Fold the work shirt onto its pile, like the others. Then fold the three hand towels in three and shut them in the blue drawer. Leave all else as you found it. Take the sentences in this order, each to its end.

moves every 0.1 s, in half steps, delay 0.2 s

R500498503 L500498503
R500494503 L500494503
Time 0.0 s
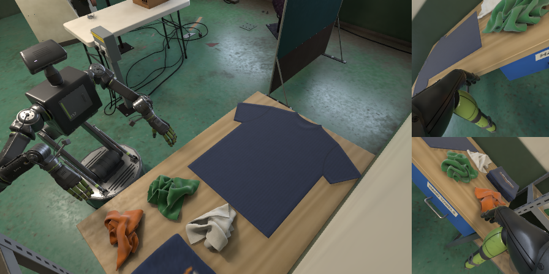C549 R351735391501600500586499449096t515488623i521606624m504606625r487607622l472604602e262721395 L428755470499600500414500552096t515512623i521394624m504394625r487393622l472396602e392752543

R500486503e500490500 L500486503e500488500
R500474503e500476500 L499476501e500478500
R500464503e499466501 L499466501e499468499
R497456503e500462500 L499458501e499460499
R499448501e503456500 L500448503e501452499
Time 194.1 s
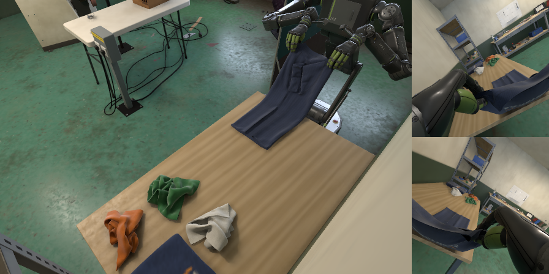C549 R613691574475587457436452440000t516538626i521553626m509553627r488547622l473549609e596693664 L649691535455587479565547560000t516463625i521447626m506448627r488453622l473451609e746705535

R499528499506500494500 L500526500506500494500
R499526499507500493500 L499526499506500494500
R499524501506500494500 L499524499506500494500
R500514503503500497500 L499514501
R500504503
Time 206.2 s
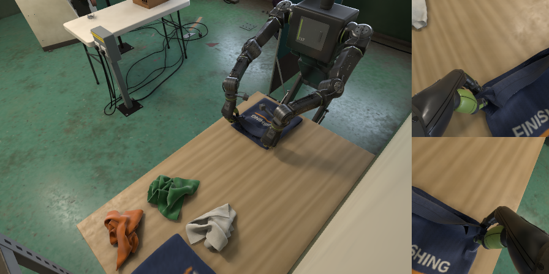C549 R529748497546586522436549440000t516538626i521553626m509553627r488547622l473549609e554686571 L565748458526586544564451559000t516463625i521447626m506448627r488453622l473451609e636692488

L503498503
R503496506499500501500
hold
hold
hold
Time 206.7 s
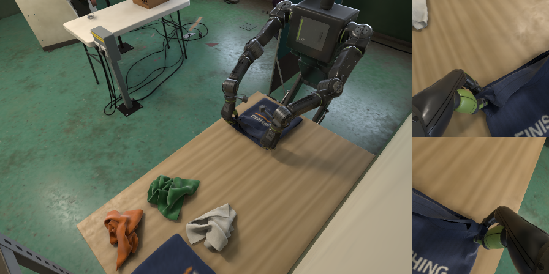C549 R528749496545587521436548440000t516538626i521553626m509553627r488547622l473549609e556685569 L564749458525587543564452560000t516463625i521447626m506448627r488453622l473451609e635692489

hold
L504496504
L506494506
hold
hold
hold
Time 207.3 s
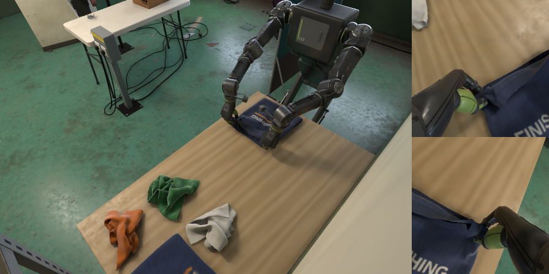C549 R528749496545587521436548440000t516538626i521553626m509553627r488547622l473549609e555685570 L564749458525587543564452560000t516463625i521447626m506448627r488453622l473451609e636692489

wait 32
Rt504537482i499481491m496487493r500501500l499502500 L499496501t503467484i498518492m499511494r500499500l499499500
R504494507499502501500t502520491i500494497m496496496r499508501l499506501 L497496500499500501500t501482492i499506496m499501497r499490501l499494501
R502494504497502503500t500495498i501511499m496512498r499518501l497519501 L496496499497500503500t499505499i499489500m499491498r499480501l498481501
R499498501497500503500t501484499i501517500m499516499r500521501l500522500 L497498500497500503500t498516500i499480501m499478501r499478500l500476500
R499498499t500480500i500517500m499514499r501514499l501516500 L497498500497500503500t499519500i499481499m499481499r501485499l501485500
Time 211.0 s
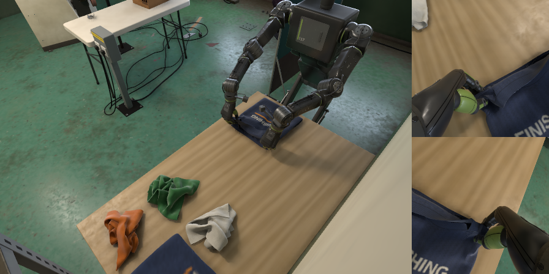C549 R528749496545587521435547440000t515538626i520554626m506553627r488549622l472551609e555686571 L564749457524587543565453560001t517463625i524447626m505447626r487451622l472450610e635692489

R499496499497500503500t500485500i500512500m499512500r501508499l501508499 L499498499i499488499r501492499l501493499
R499496499t500495500i500504499m499506500r500505499l501505499e503490497 L499498499497500503500t500505500i499497499m500498499r501496499l501496499
R499498501497500503500e498488496 L496496499t501500500
R497496500497500503500e501490496 L499498499497500503500t500498500r500499500
R497498500497500503500e504492496 L497498497497500503500t500499500
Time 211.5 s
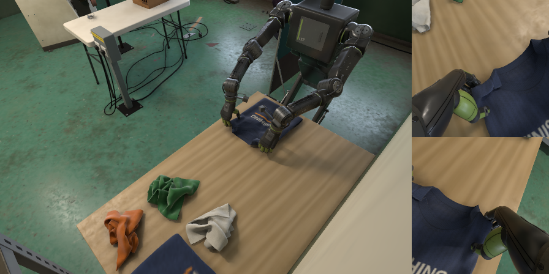C549 R527749495543588519434545439037t515521624i521573625m504572625r488571622l472573609e555686571 L562749456522589541566455561039t515480624i521427625m504426625r488428622l472428610e635692489

R493500496494500506500 L493502493494500506500
R486498489490500510500 L486498489490500510500
R481502488486500514500 L484502485486500514500
R480504484482500519500 L481502482482500519500
R478504482481500520500 L477502481481500520500
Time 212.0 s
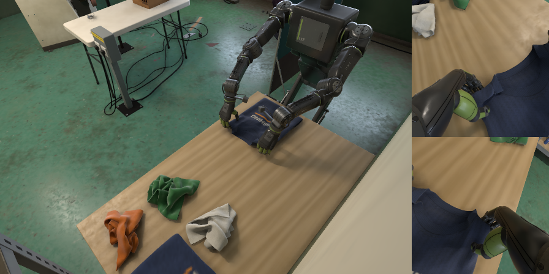C549 R524750493538591515432538437036t515521625i521572625m504573625r487573622l472575609e554685570 L559750454518591537568461563037t515479624i521427625m504428625r488427622l473425609e634692489

R478500482481500520500 L477500481481500520500
R476496482481502520500 L477496478481500520500
R477494481482500519500 L478494479482500519500
R477486481482500519500 L478484482482500519500
R480476484481502520500 L480474484481500520500
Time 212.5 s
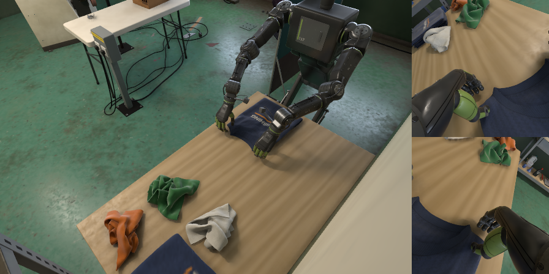C549 R517751486521598499427515433036t515521625i521572625m504573625r487573622l472575609e551689575 L552751447501598521573485567037t515479624i521427625m504428625r488427622l473425609e638696489

R486460489481500520500 L487462488481500520500
R490448493482500519500 L491448495482500519500e529508487
R496436499482500519500 L496436499485500519500
R501436501485500516500 L500436503485500516500
R503458503492500509500 L503460503
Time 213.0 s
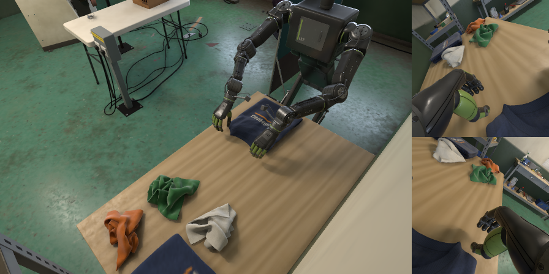C549 R511743481503598483427490432036t515521625i521572625m504573625r487573622l472575609e547691581 L547743442483598504573510567037t515479624i521427625m504428625r488427622l473425609e644700487

R501484501 L501484501497500503500
hold
hold
hold
hold
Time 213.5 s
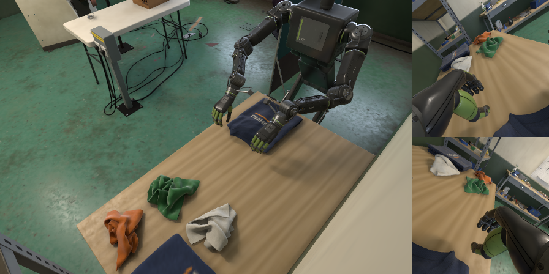C549 R510735480496597476428480433036t515521625i521572625m504573625r487573622l472575609e544690585 L546734441476597498572520567037t515479624i521427625m504428625r488427622l473425609e648700485

R503496506
R503496506
hold
hold
hold
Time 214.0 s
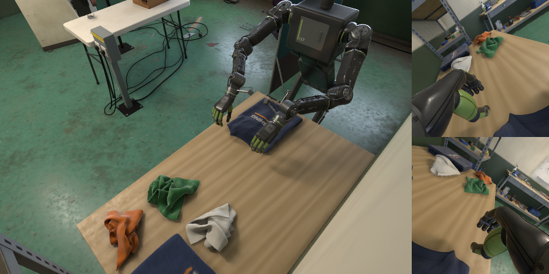C549 R511734481496597476428480433036t515521625i521572625m504573625r487573622l472575609e544690586 L546734441476597498572520567037t515479624i521427625m504428625r488427622l473425609e648700485

B492500500
B479500500
B464500499
B452500499
B444500499
B441500499
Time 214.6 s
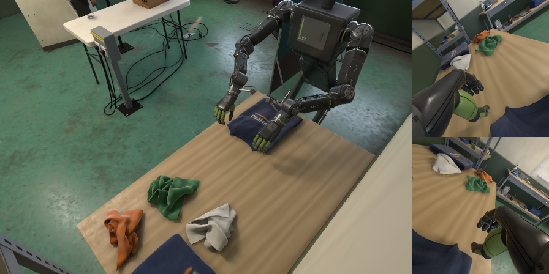C549 R516735486496597476428481433036t515521625i521572625m504573625r487573622l472575609e549691592 L551735446476597498572519567037t515479624i521427625m504428625r488427622l473425609e654701491

B441501498
B446501499
B456500499
B468500499
B483500499
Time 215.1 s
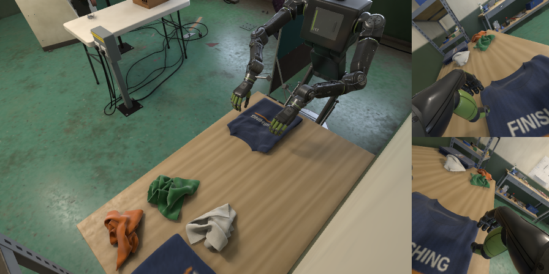C549 R539734508496597476428480434036t515521625i521572625m504573625r487573622l472575609e572690612 L574734469476597498572520566037t515479624i521427625m504428625r488427622l473425609e676700512

L496502499
hold
hold
hold
hold
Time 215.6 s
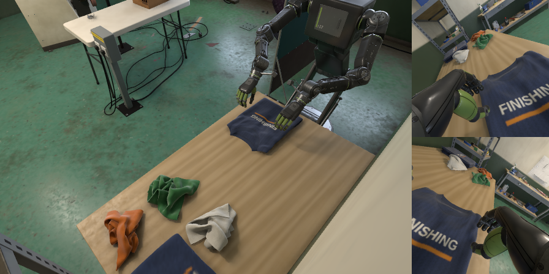C549 R544735514496597476428480434036t515521625i521572625m504573625r487573622l472575609e579690618 L580735474476597498573520566037t515479624i521427625m504428625r488427622l473425609e681700518

hold
hold
hold
hold
hold
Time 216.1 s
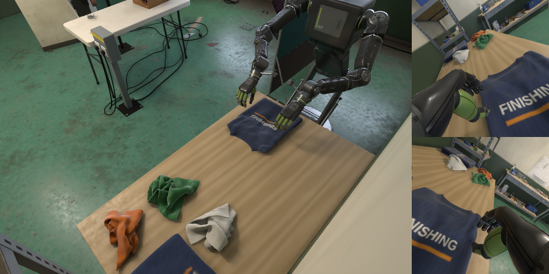C549 R545734514496597476428480434036t515521625i521572625m504573625r487573622l472575609e578690619 L580734474476597498573520566037t515479624i521427625m504428625r488427622l473425609e682701518

R516498512501500499500 L515496517501500499500
R532500524504500498500 L529500530504500498500
R549506535507500498500 L544508547507500498500
R559512542511500497500 L553514558511500497500
R564522543513500495500 L554520559513500495500
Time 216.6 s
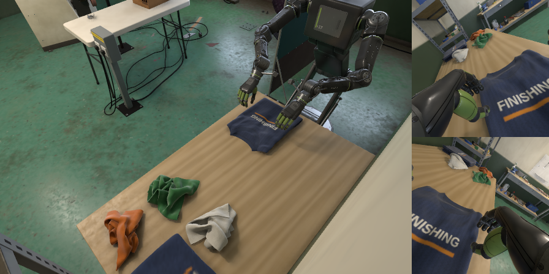C549 R548735516497597477427482434036t515521625i521572625m504573625r487573622l472575609e577692621 L583735477477597499573518566037t515479624i521427625m504428625r488427622l473425609e685702517

R561530543513500495500 L553528555513500495500
R555542541510500493500e499518518 L548540551512500493500
R548548537510500490500e502518516 L541548544511500491500
R535544527508498491500 L528544534508500491500
R523534519505498494500 L519536523505500494500
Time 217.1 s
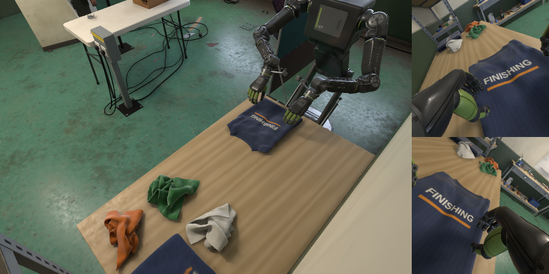C549 R564742527500599487427491433036t515521625i521572625m504573625r487573622l472575609e576697628 L597742492480598509573508568037t515479624i521427625m504428625r488427622l473425609e699711518

R512518511503500497500 L510520512
hold
hold
hold
hold
hold
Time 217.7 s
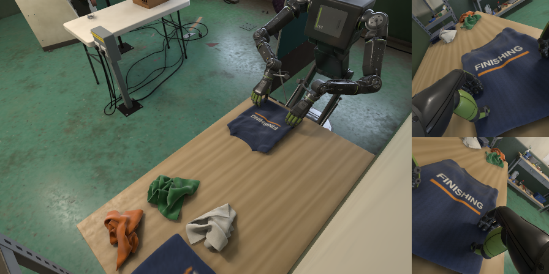C549 R569750531505599491427498432036t515521625i521572625m504573625r487573622l472575609e577701630 L601750497484598513573503568037t515479624i521427625m504428625r488427622l473425609e703714520

hold
L499498501
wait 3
R500500503
R500502503 L501500501
R500502503
R501502501 L501502501
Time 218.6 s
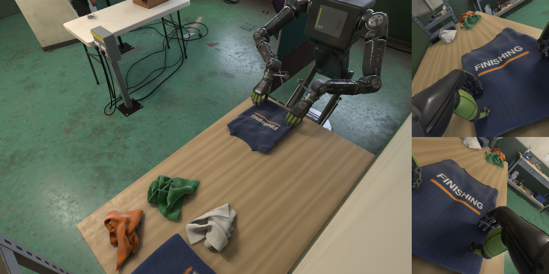C549 R569750531505599491427498432036t515521625i521572625m504573625r487573622l472575609e577701630 L601750497484598513573503568037t515479624i521427625m504428625r488427622l473425609e702714520

R501502501
R501502501 L500500503
R500502503 L500500503
R500502503
L501500501
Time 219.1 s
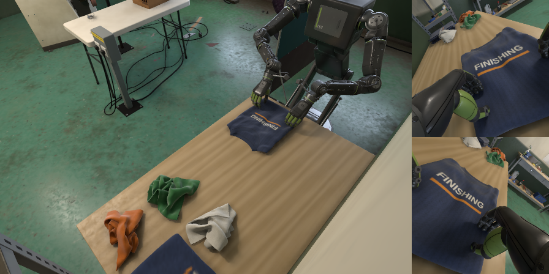C549 R569751531505599491427498432036t515521625i521572625m504573625r487573622l472575609e578701630 L601751497484598513573503568037t515479624i521427625m504428625r488427622l473425609e702714520

hold
R501498501
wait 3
R500500503
R500502503 L501500501
R500502503
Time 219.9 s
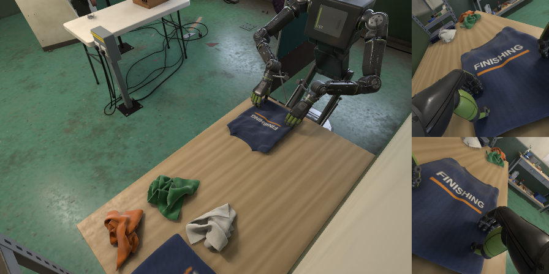C549 R569752531505599491427498432036t515521625i521572625m504573625r487573622l472575609e578701630 L601751497484598513573502568037t515479624i521427625m504428625r488427622l473425609e702714520

R501502501
R501502501 L500500503
R501502501
R501502501
R501502501 L501500501
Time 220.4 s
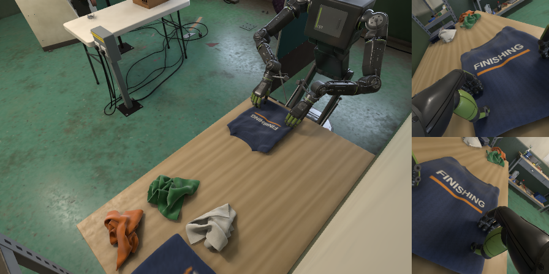C549 R569753531505599491427498432036t515521625i521572625m504573625r487573622l472575609e578702630 L601752497484598513573503568037t515479624i521427625m504428625r488427622l473425609e703715521

R501502501
R501502501m501500500
L500500503
R503502506t499500500 L503500506
R507500510 L507500510
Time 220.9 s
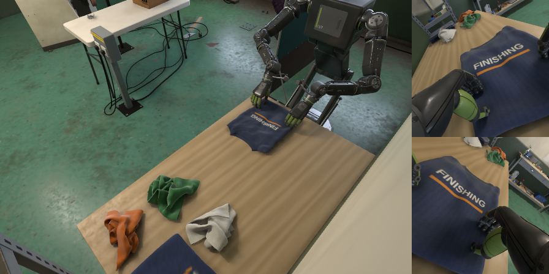C549 R569754531505599491427497432036t515521625i521572625m504573625r487573622l472575609e578702630 L601752497484598513573503568037t515479624i521427625m504428625r488427622l473425609e703715521

R512500511m500499500 L512498511
R515502514 L513500512
R513502515 L515500514
R513502515 L513500512501500499500
R513502515t500499500m499499500 L512500514
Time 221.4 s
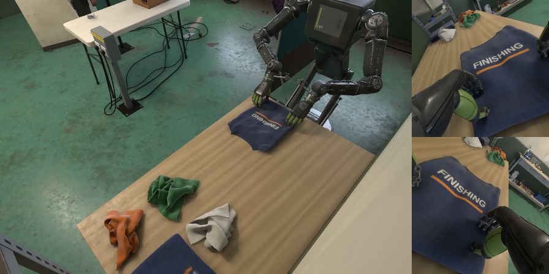C549 R571754533505599491427497432036t515522624i521572625m504573625r487573622l472575609e578703632 L603753499484598513573503568036t515479624i521427625m504428625r488427622l473425609e705716521

R513502515 L512500514
R513502515 L513500512
R513502515 L513500512
R513504515 L512500514
R512504514t500498500 L512500514
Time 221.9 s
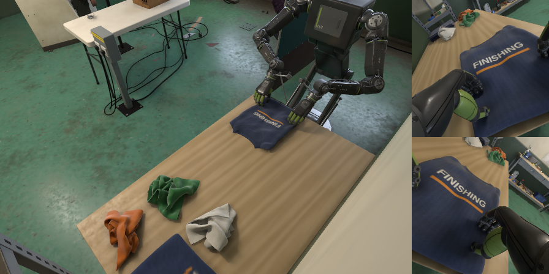C549 R574754536505599491427497432035t515522624i521572625m504573625r487573622l472575609e578704634 L607753502485598513573502568036t515479624i521427625m504428625r488427622l473425609e708716522

R515502514 L513500512
R513504515 L513500512
R513504515 L513500512
R513502515 L512500514r500499500
R513504515m501498499 L512502514
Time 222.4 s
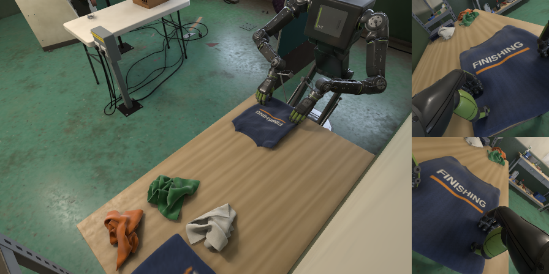C549 R577754539505599491427497432036t515522624i521572625m504573625r487573622l472575609e578705637 L610753505485598513573502568036t515479624i521427625m504427625r488427622l473425609e711717522

R513504515 L512500514
R513502515m501499500r500501500 L513500512
R515504514t499498500 L513500512r499500500
R515504514 L513502512
R515502517 L513502512r500501500
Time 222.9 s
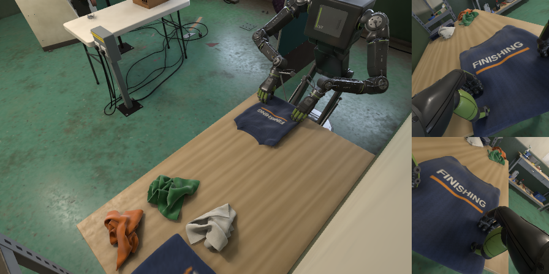C549 R581754542505599491427497432036t515522624i521572625m505572625r487573622l472575609e578706639 L613754507485598513573502568036t515478624i521427625m504427625r488426622l473425609e715718523

R512502514m499499500 L509500511
L504500507
R502504504t500498501
Rt500502500r500495500l500495500 Lm500501499
Rt501507499i500497500m500498500r500494500
Rt501508499i500496500l500495500
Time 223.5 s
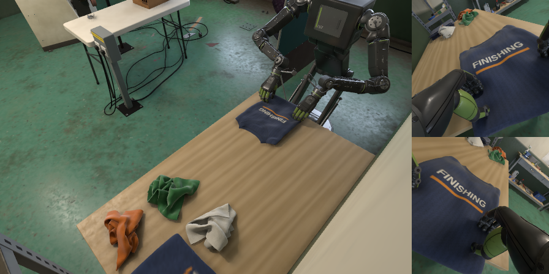C549 R583754544505599491427497432036t515521624i521572625m504572625r487573622l472575609e578707640 L615754509485598513573502568036t515478624i521427625m504427625r487427621l473425609e717719523

Rt500505499i500497500r500497500 Lm500501500
Rt500502500m500498500r500497500l500497500
Rr500497500
Rt500499500 Lt500501500
Rr500498500l500499500 Lm500501501
Rl500499500
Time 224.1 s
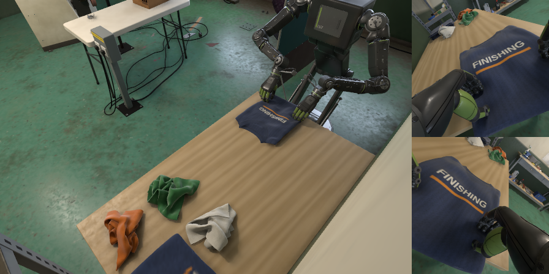C549 R583754544505599491427497432028t516526624i521569625m504569625r487566622l472567609e578707640 L615754509485598513573502568036t515478624i521427625m504428625r487427621l473425609e717719523

Rt499499500
R502494504501500501500t499497501i500502501m500501501r500501500l500501501 L503492503499500501500t500514500i500489500m501488500r500488500l500489500
R503476506499500504500t499488501i500510501m500510501r500511501l500508501 L504476504497502506500t500528499i500478500m501479500r500479501l500482499
R506462508497500509500t499478501i500520501m500520501r500523500l498523500 L504464504495502509500t500530498m501475499r500476500l500484498
R507460510493502513500t500477500i500522499m500518500r500521500l499524498 L507460507492502514500t500516499m500484499r500481498
R510466512491502519500i500515499m500515499r500514500l501516497 L513466509489502520500t500501500m499496499r500495499l500496499
R513474518488502524500r500509499l502508497 L516474512487502523500t500494501m499502500r500502500
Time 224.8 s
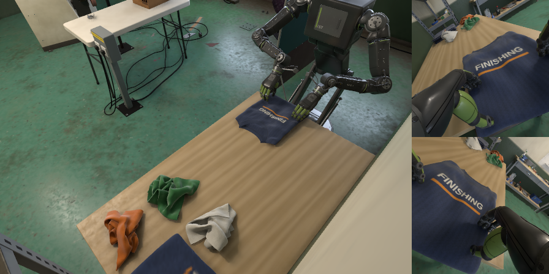C549 R583749545500599489427493432057t515511625i521584626m504583626r487582623l471583611e577707641 L616749510480597511573507567085t515506623i521407625m505406625r487405622l472408608e719718523

R516480521487502526500t500497500 L520480516485502525500t500494501
R519484523485502525500e505510513 L523484519485502525500r500503500
R519486523485504525500e506510511 L523486519485502525500
R521488525485504525500e507514510 L525488520485504525500
R523492525487502526500 L526490522485504525500
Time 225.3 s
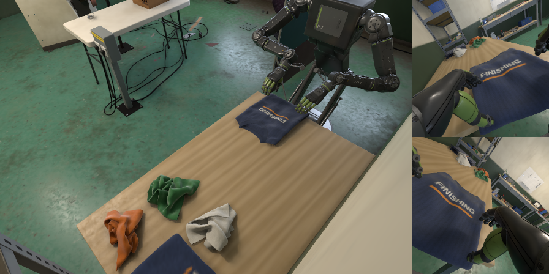C549 R587743549478595478430469436080t515499624i521594625m504594625r487594622l472596607e578708644 L620743513460592499570532564081t515501624i521406625m504405625r488405621l472404607e732720527

R522494526487502526500 L526492522485502525500
R523494525485502525500 L526494522485502525500
R522498523487504523500 L523496522485502525500
R521500522487504523500 L522498521485502525500
R519502521484502523500 L520502519484502523500
